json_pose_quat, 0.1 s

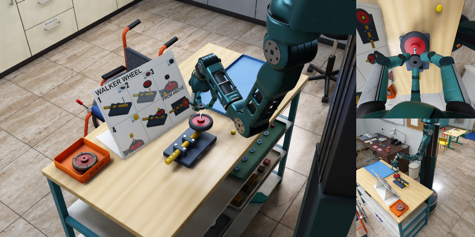R 348 -342 177, -1 1 -100, -49 87 1, 26, tips 0 -21 152, 18 10 151, -19 11 151. Base. Camera 162 941 1201, 16 -75 -64, -98 -20 -2
{"arm": {"position": [0.348, -0.342, 0.177], "rotation": [0.002, 0.252, -0.968, -0.005], "gripper": 0.026, "thumb": [0.000, -0.021, 0.152], "index": [0.018, 0.010, 0.151], "middle": [-0.019, 0.011, 0.151]}, "base": [0.000, 0.000, 0.000]}

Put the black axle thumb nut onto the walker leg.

{"arm": {"position": [0.348, -0.344, 0.167], "rotation": [0.001, 0.258, -0.966, 0.002], "gripper": 0.011, "thumb": [0.000, 0.005, 0.137], "index": [-0.010, -0.008, 0.131], "middle": [0.009, -0.007, 0.132]}, "base": [0.000, 0.000, 0.001]}
